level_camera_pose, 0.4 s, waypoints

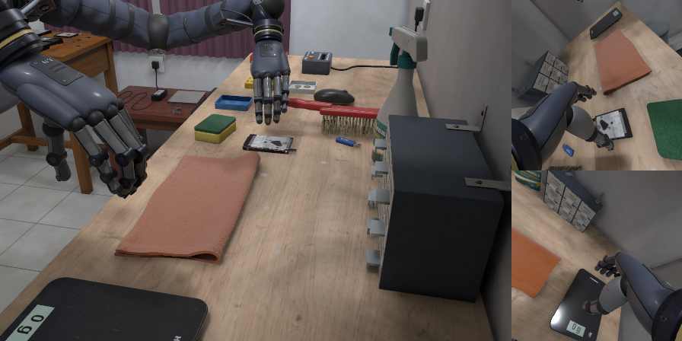R -175 243 453, 1 100 1, 98 0 -20, 70, tips 15 4 125, 21 89 125, 4 89 126, -12 89 121, -28 91 108. L 12 344 930, 0 100 -1, -2 1 100, 96, tips 15 10 124, 21 -105 124, 4 -104 125, -13 -104 122, -28 -103 103. Camera 1233, 0 47 88, 100 0 0
R456561363501600501598500480070t500500500i500500500m500500500r500500500l500500500 L503586483500600499498501600096t500500500i500500500m500500500r500500500l500500500

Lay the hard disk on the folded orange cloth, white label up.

Ri500501500 L507596485500600500522501598096t500501500i499499500
